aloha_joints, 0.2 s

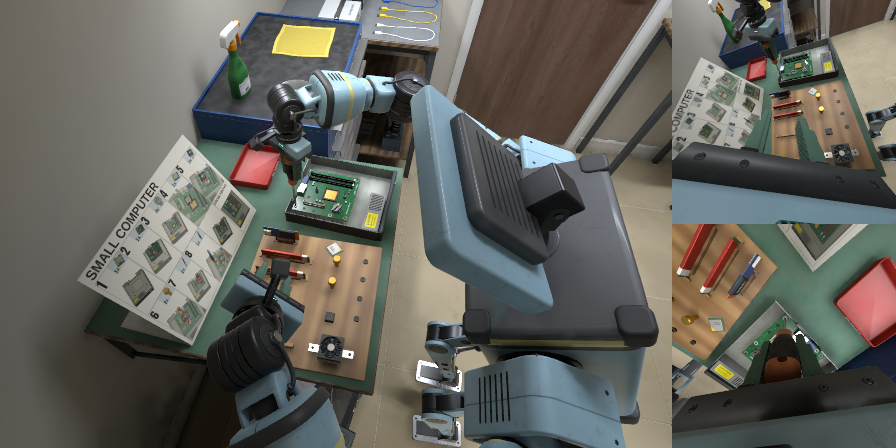R joints 132 34 -93 70 -80 97 -21, 617 -253 168, 2 3 -100, 84 -55 0, 33. L joints -39 128 92 97 -45 61 -69, 528 133 325, 16 -79 -59, -87 17 -47, 35. Torso joints 385. Base. Camera 365 417 911, 11 -57 -81, -98 -20 0
[-0.682, 2.241, 1.611, 1.686, -0.784, 1.067, -1.208, 0.32, 2.312, 0.595, -1.618, 1.217, -1.395, 1.691, -0.358, 0.30, 0.385, 0.000, 0.000, 0.000]

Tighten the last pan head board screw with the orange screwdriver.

[-0.679, 2.243, 1.613, 1.682, -0.784, 1.071, -1.207, 0.32, 2.337, 0.598, -1.662, 1.235, -1.378, 1.656, 0.155, 0.00, 0.384, 0.000, 0.000, 0.000]
